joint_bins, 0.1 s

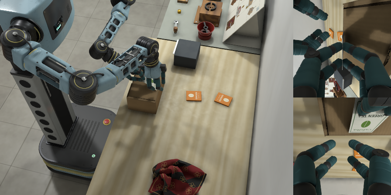R joints 75 22 -89 87 67 -80 -24, 517 -47 158, 18 0 -98, -2 100 0, 22, tips 18 -19 131, 19 19 131, -19 19 131, -19 -19 131. L joints 48 20 -97 113 -11 -95 96, 437 -1 144, 84 1 -55, -55 0 -84, 0, tips 18 7 130, 19 -6 130, -19 -6 131, -19 7 130. Torso joints 772. Base. Camera 745 -934 1311, -18 57 -80, 97 26 -4

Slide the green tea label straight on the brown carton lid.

126 119 128 117 130 128 127 53 128 128 128 128 128 128 128 128 128 128 128 128 126 127 126 127 126 128 130 0 128 128 128 128 128 128 128 128 128 128 128 128 128 128 128 128
